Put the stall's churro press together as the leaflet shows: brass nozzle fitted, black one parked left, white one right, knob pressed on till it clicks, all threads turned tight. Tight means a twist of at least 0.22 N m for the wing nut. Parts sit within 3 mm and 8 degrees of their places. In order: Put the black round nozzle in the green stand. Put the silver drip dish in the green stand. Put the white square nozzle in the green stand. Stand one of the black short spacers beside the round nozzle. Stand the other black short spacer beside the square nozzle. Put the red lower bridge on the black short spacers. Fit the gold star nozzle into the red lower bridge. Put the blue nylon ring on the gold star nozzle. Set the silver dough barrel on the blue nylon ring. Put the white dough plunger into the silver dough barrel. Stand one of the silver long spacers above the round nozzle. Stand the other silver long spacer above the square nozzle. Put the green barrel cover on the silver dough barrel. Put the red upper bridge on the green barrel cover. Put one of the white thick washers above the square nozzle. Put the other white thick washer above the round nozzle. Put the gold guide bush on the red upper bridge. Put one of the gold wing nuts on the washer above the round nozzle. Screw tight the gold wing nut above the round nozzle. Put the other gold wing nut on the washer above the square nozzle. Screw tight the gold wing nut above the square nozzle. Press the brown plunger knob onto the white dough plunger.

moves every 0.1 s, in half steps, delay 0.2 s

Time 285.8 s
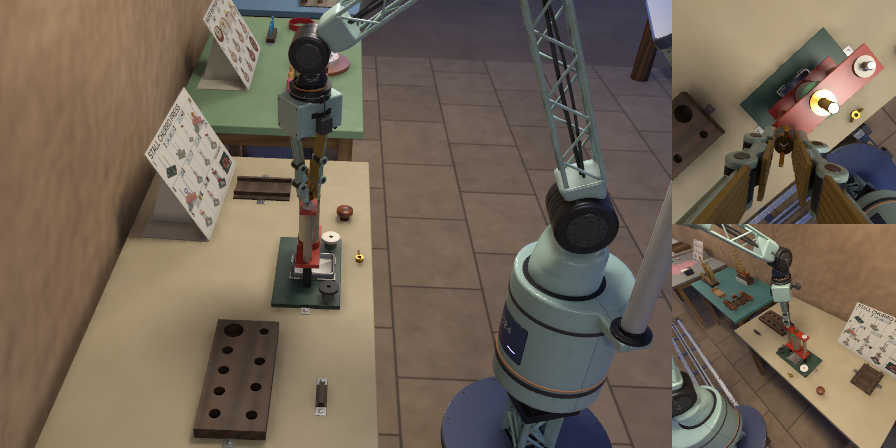C535 R492722601500600500578500562021e589572591

hold
hold
R500504500
R500508500
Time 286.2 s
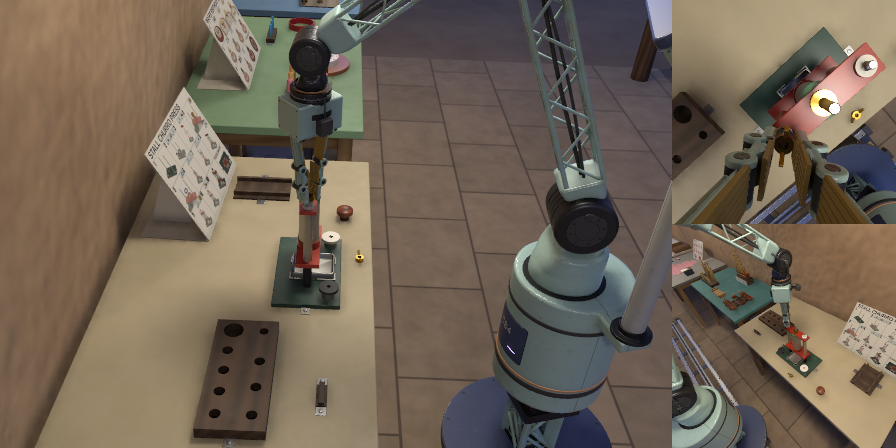C535 R492723601500600500578500562021e589572591

R500512500
R500510500500506500500
R500504500500534500500
R500504500500564500500
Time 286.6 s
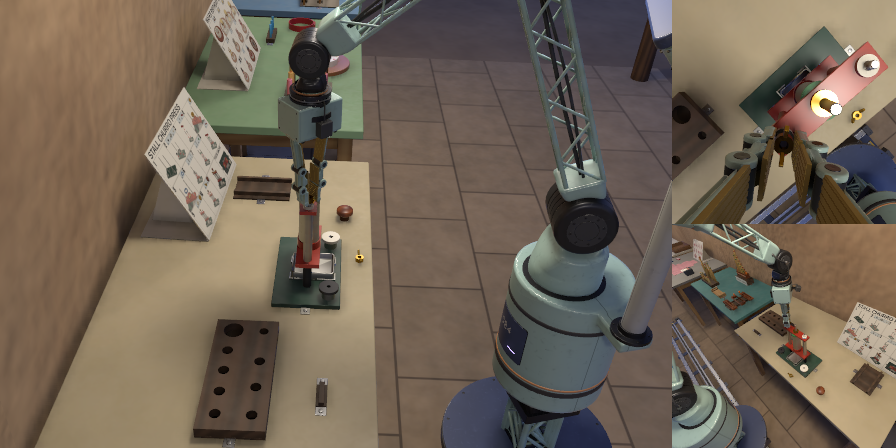C535 R492725601500600500578500562021e588572592

R500504500500580500500
R500502500500582500500
R500502500500568500500
R500502500500536500500
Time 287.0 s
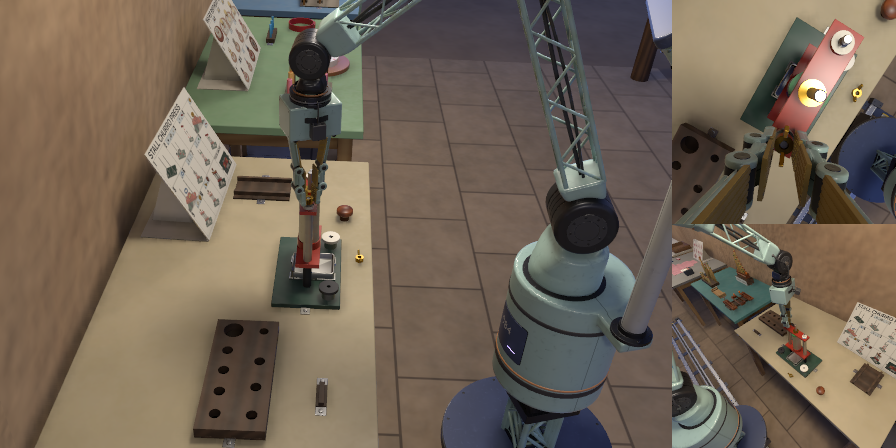C535 R492725601500600500596500528021e588572592

R500502500500512500500
hold
hold
R500502500500500500531
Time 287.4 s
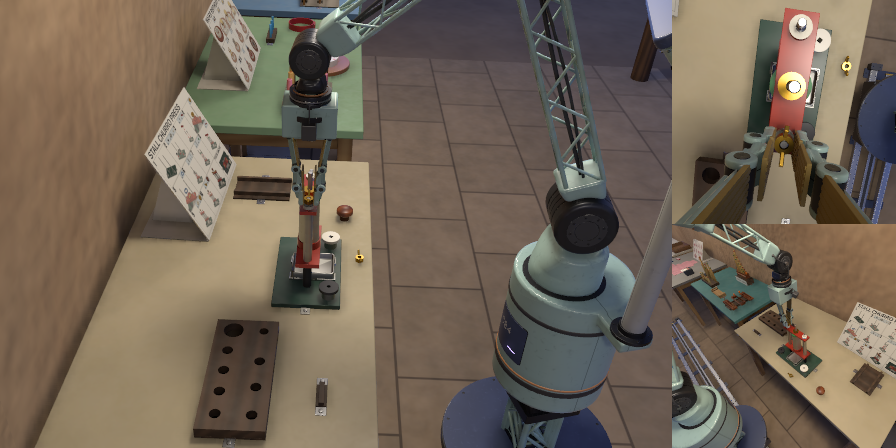C535 R492725601500600500600500498021e588572592

R500500500
R500498500
R502496499
R508494500
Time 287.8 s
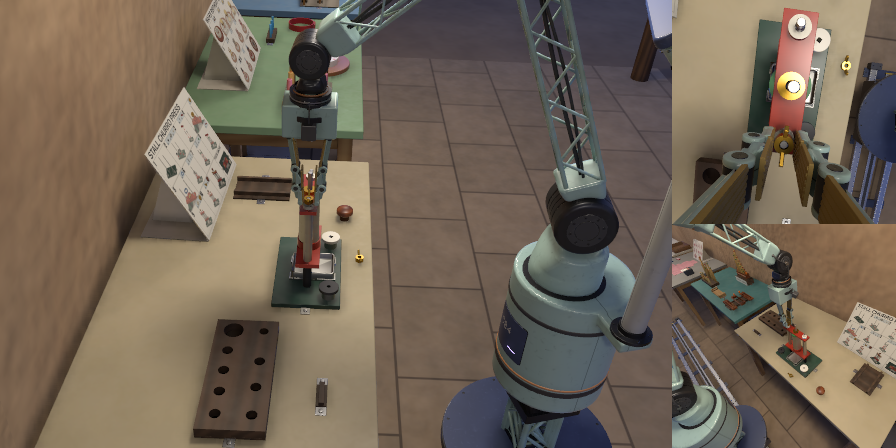C535 R492725601500600500600500497030e588572592

R514494504
R514496525
R513500544
R523500543
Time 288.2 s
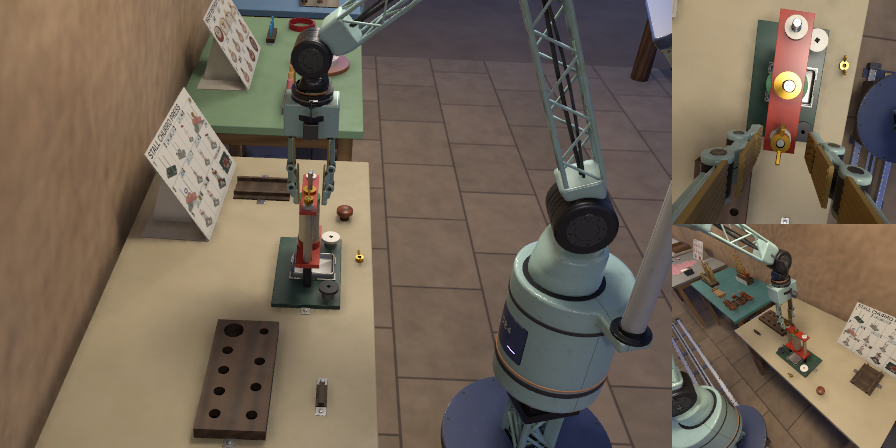C535 R493724601500600500600500497052e589572592

R540500528
R549498502
R547500484
R532500461
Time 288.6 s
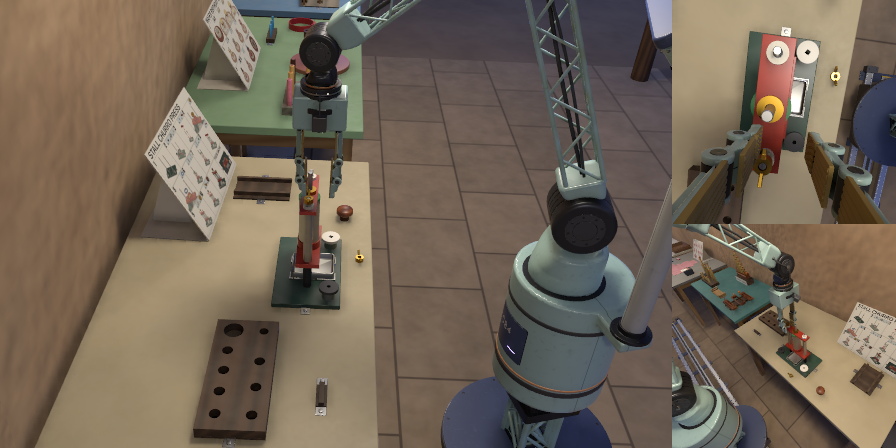C535 R498724608500600499600500497052e593570594

R514500448
R499502440
R493500442
R476500455
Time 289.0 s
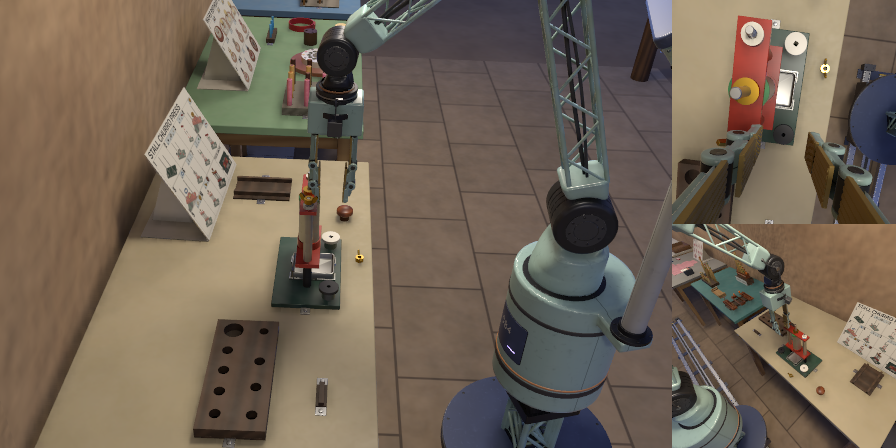C535 R505724602499600500600501497052e599568591

R460502470
R449502497
R451500517
R468500539
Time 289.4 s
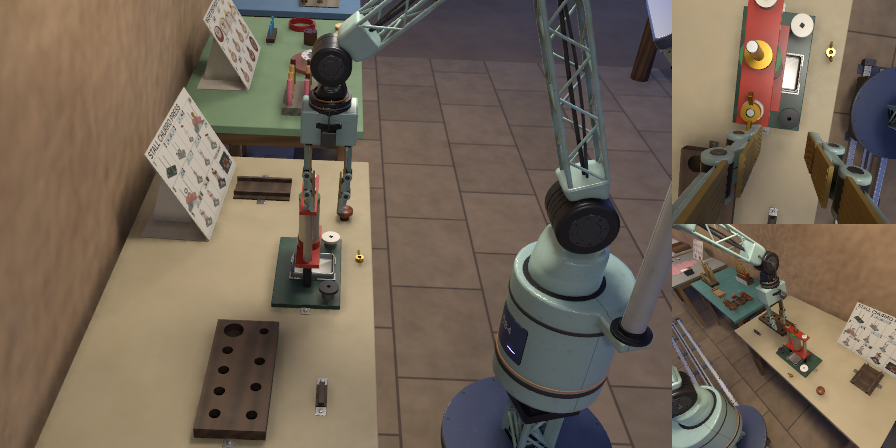C535 R501724592500600501600500497051e596569588

R487502554
R501500560
R507502558
R525500543
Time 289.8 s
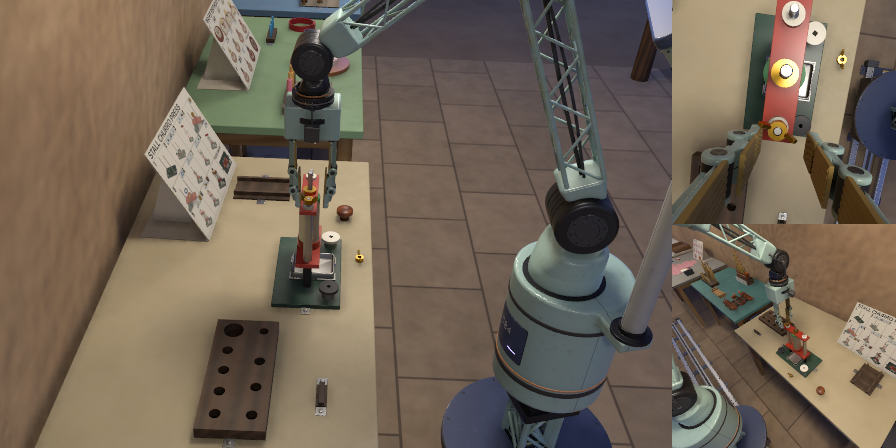C535 R494724599501600500600499497052e589572591

R542500527
R551500503
R547500484
R533500463
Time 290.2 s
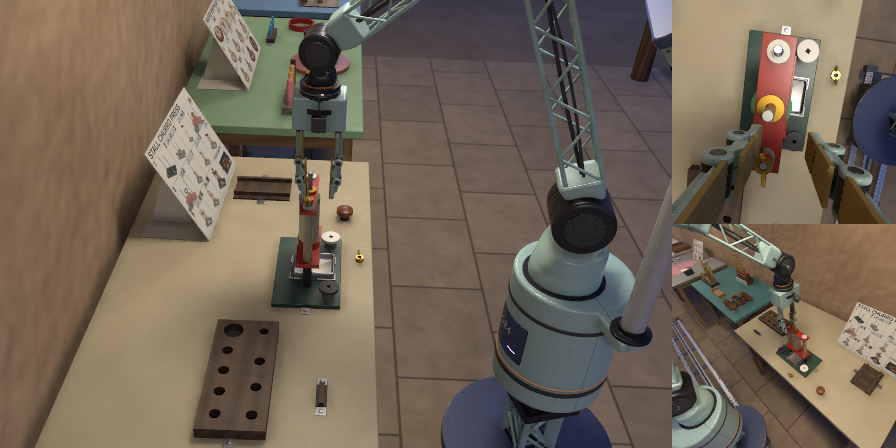C535 R498724608500600499600500497052e593571594

R512500448
R499502440
R492500440
R476500455
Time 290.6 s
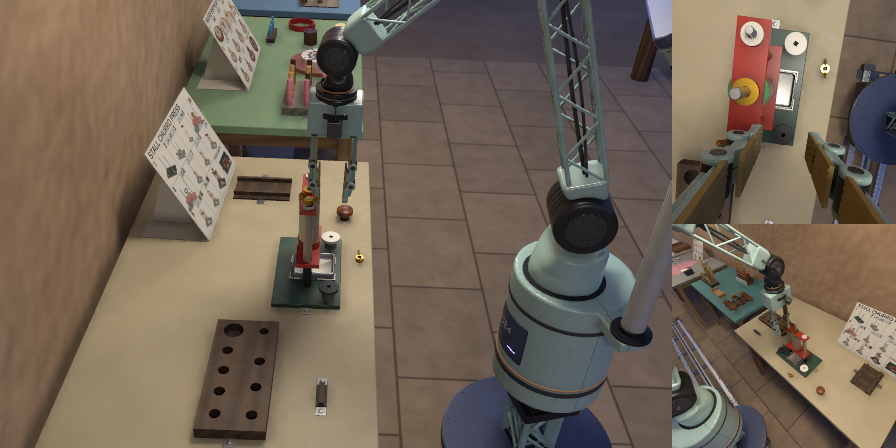C535 R505724602499600500600501497052e599568591

R460502470
R451504496
R453500518
R468500539
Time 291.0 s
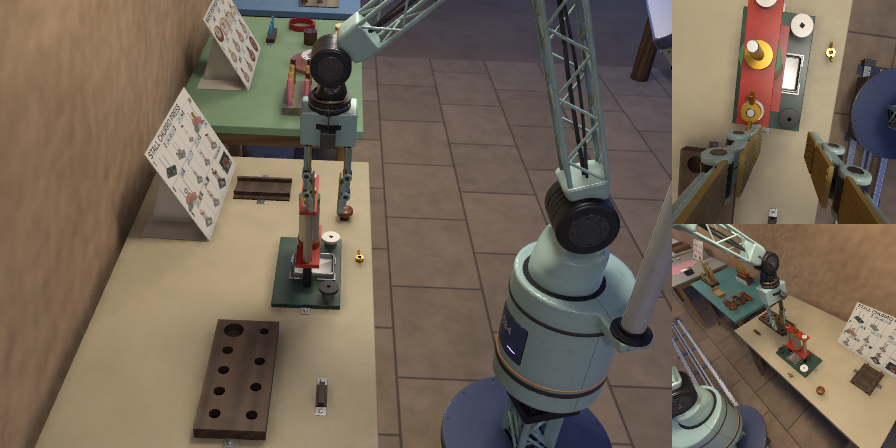C535 R500725592500600501600500497051e595570588

R486500552
R499500561
R507500558
R524500545
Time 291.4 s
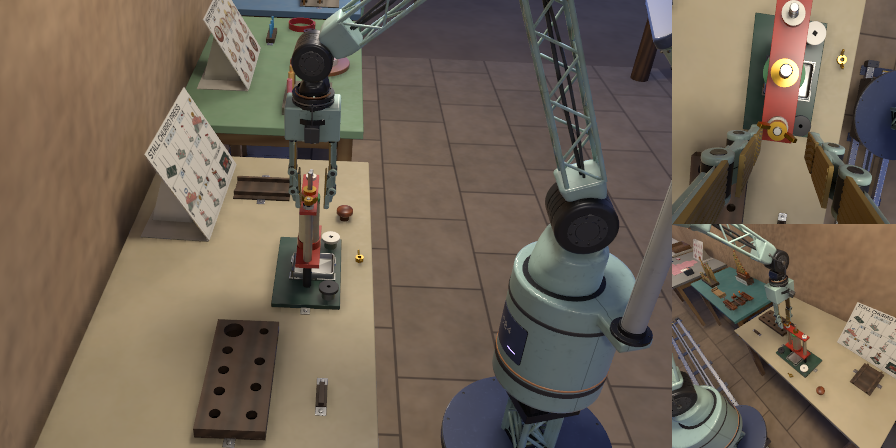C535 R494724599501600500600499497052e589572591

R542500529
R549500504
R549500483
R532500461
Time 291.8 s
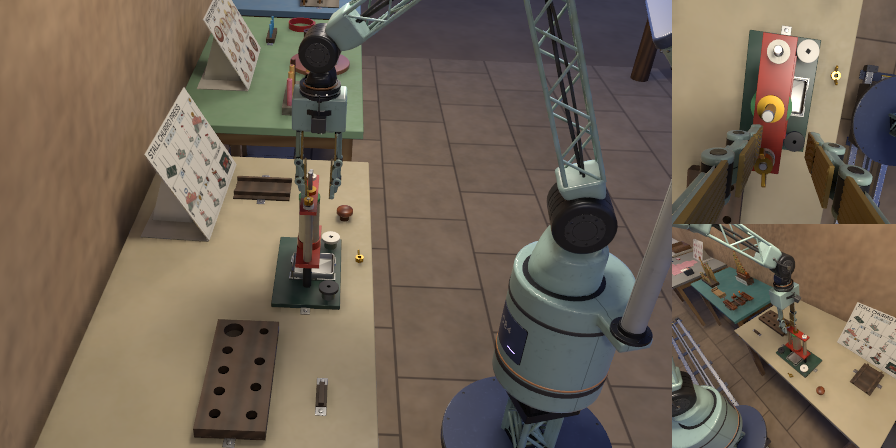C535 R498725608500600499600500497052e592571595

R514500448
R499502440
R493500442
R476500455
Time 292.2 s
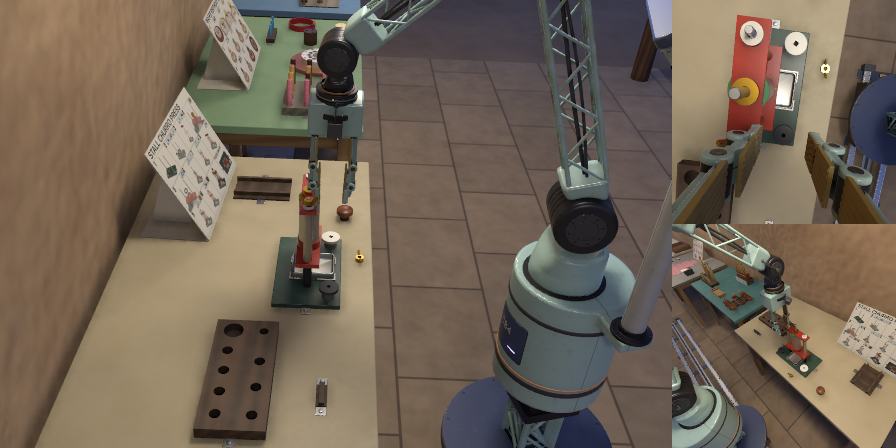C535 R505725602499600500600501497052e599568591

R460502470
R449502497
R451500517
R468500539
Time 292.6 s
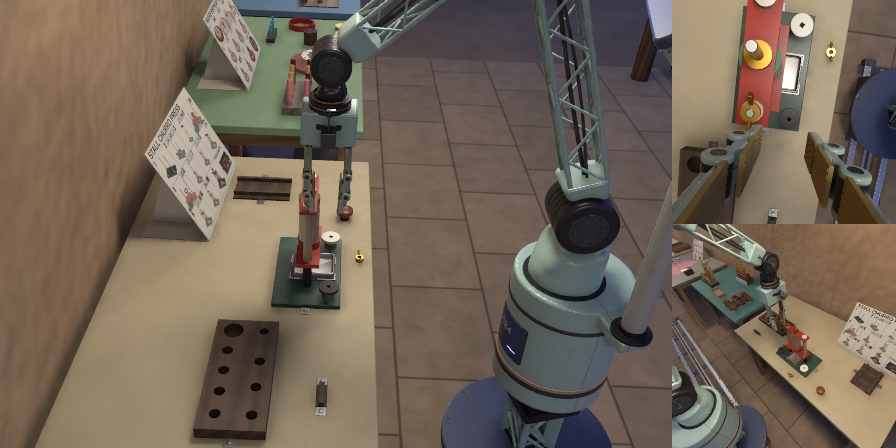C535 R501725592500600501600500497051e595570588

R486502552
R501500560
R507500558
R524500545
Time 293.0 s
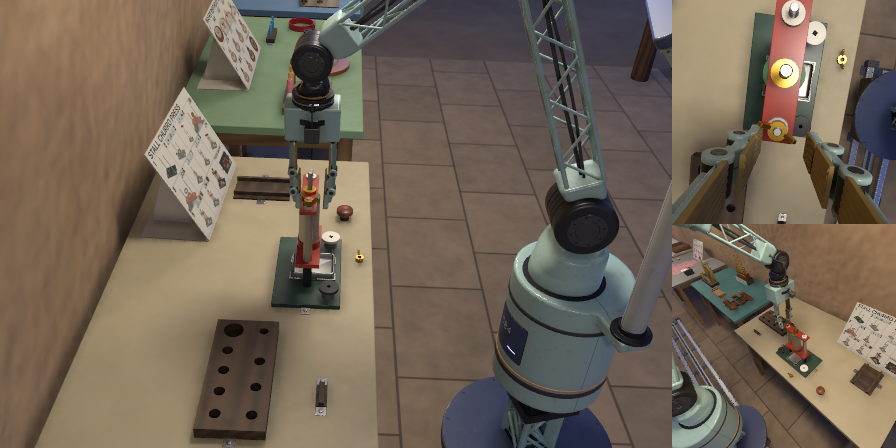C535 R494725599501600500600499497052e589572591

R540500528
R549500504
R549500483
R532500461
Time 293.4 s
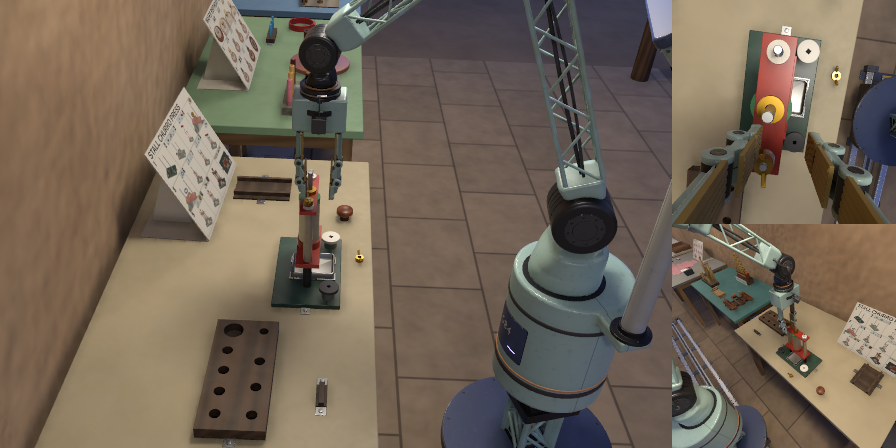C535 R498725608500600499600500497052e592571595

R511500447
R499502440
R493500442
R476500455
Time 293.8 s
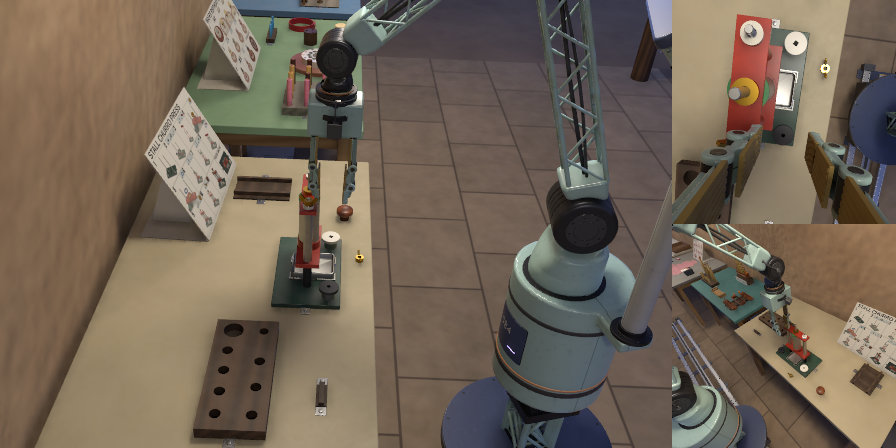C535 R505725602499600500600501497052e598569591

R460502470
R451504496
R451500519
R468500539
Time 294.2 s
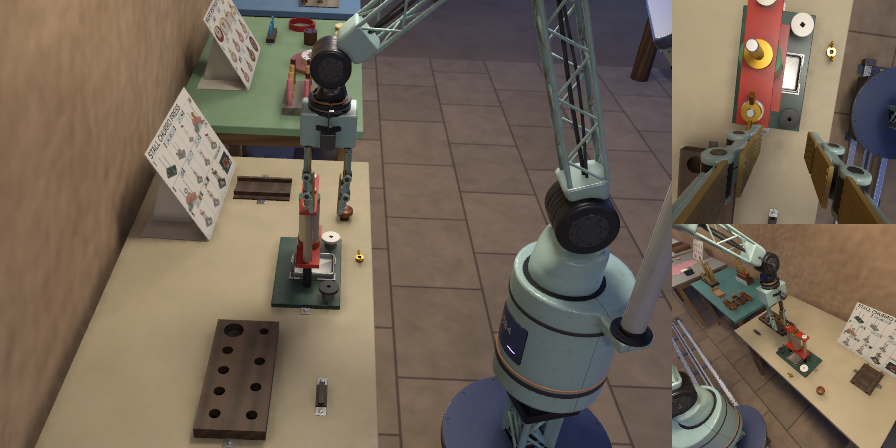C535 R501725592500600501600500497051e595570588

R485500548
R498500536
R501500516
hold
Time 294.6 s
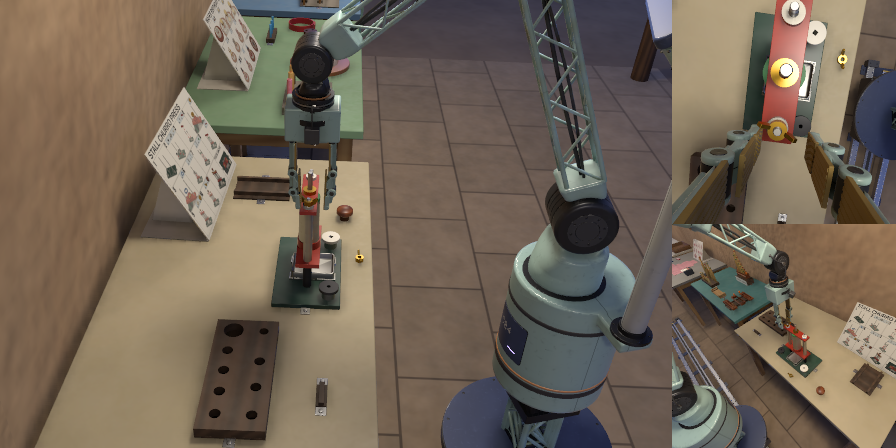C535 R494725599501600499600499497052e589572591

hold
R500500500502496501500
R500500500502490499500
R498502499500480500500
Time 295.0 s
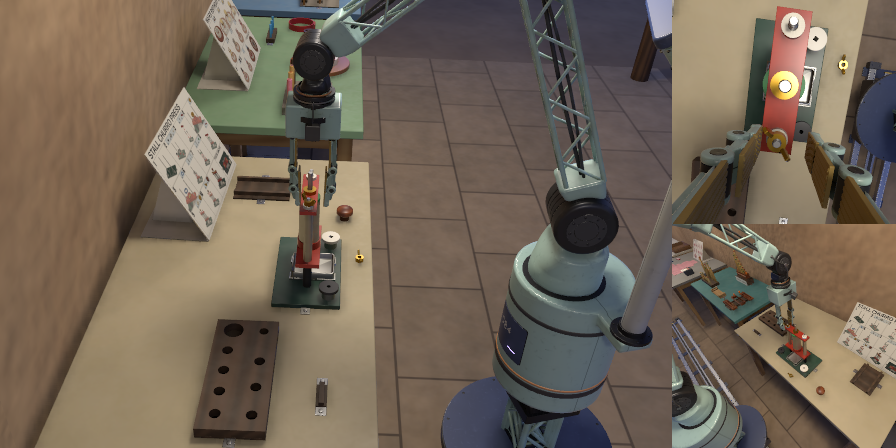C535 R494725601500600499600500497052e589572592

R496504499500470500500
R496502499500464500500
R494502500500462500500
R494502502500462500500
